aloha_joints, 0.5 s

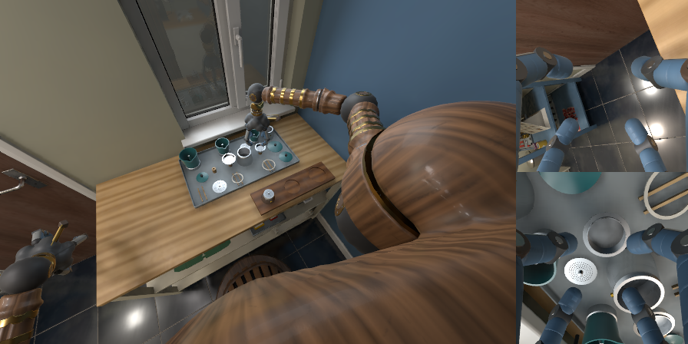R joints 54 76 -99 87 77 -80 -72, 724 -371 128, -1 1 -100, -28 96 1, 78, tips 0 -49 179, 49 0 179, 0 49 179, -48 0 179. L joints -68 -49 71 127 11 -73 120, 560 578 154, 59 40 -70, 28 -92 -29, 90, tips 0 55 179, 54 0 179, 0 -55 179, -54 0 179. Torso joints 467. Base. Head -29 57. Camera 97 -34 858, 48 -26 -84, -48 -88 0
[-1.182, -0.857, 1.235, 2.221, 0.191, -1.276, 2.092, 0.46, 0.000, 0.055, 0.179, 0.054, 0.000, 0.179, 0.000, -0.055, 0.179, -0.054, 0.000, 0.179, 0.949, 1.332, -1.731, 1.511, 1.347, -1.402, -1.256, 0.40, 0.000, -0.049, 0.179, 0.049, 0.000, 0.179, 0.000, 0.049, 0.179, -0.048, 0.000, 0.179, 0.467, 0.000, 0.000, 0.000, -0.500, 0.986]

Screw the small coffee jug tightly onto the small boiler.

[-1.180, -0.858, 1.234, 2.223, 0.191, -1.275, 2.092, 0.46, 0.000, 0.055, 0.179, 0.054, 0.000, 0.178, 0.000, -0.054, 0.179, -0.054, 0.000, 0.178, 0.772, 1.344, -1.700, 1.126, 1.415, -1.354, -1.771, 0.40, 0.000, -0.049, 0.179, 0.048, 0.000, 0.179, 0.000, 0.049, 0.179, -0.049, 0.000, 0.179, 0.466, 0.000, 0.000, 0.000, -0.500, 0.986]
